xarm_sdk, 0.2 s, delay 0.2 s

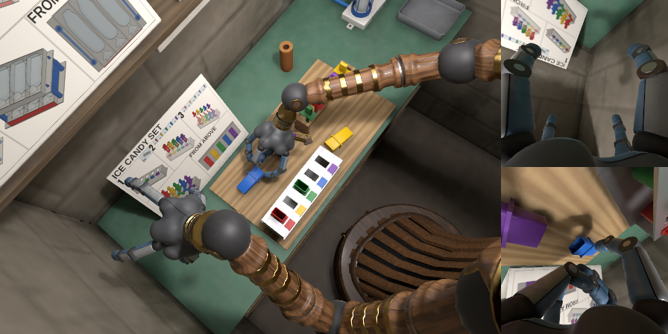R 625 267 74, -6 61 -79, -7 78 62, 0, tips 0 35 115, 40 0 179, -1 -7 140, -40 0 179. L 565 575 423, 59 40 -71, -80 12 -59, 195, tips 0 110 179, 110 0 179, 0 -110 179, -110 0 179. Base. Camera 271 431 1211, 31 -11 -94, -63 -77 -11
right.set_servo_cartesian([625.0, 266.9, 73.8, 141.9, -0.2, -174.5])
right.set_gripper_position(0)
right.move_thumb(0.0, 35.0, 114.9)
right.move_index(40.2, -0.1, 179.1)
right.move_middle(-0.5, -7.2, 139.5)
right.move_ring(-39.7, -0.2, 178.9)
left.set_servo_cartesian([565.4, 575.3, 422.6, -140.0, 22.7, -80.6])
left.set_gripper_position(850)
left.move_thumb(0.0, 109.8, 178.8)
left.move_index(109.8, 0.0, 178.8)
left.move_middle(0.0, -109.8, 178.8)
left.move_ring(-109.8, 0.0, 178.8)
base.move(0.0, 0.0, 0.0)

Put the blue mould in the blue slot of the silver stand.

right.set_servo_cartesian([622.8, 278.8, 42.1, 142.4, -0.5, -175.0])
right.move_thumb(0.0, 34.0, 120.0)
right.move_index(39.9, -0.1, 179.0)
right.move_middle(-0.3, -14.4, 128.3)
right.move_ring(-39.5, -0.2, 178.9)
left.set_servo_cartesian([565.5, 575.5, 422.5, -140.0, 22.7, -80.6])
base.move(-0.1, 0.0, 0.0)
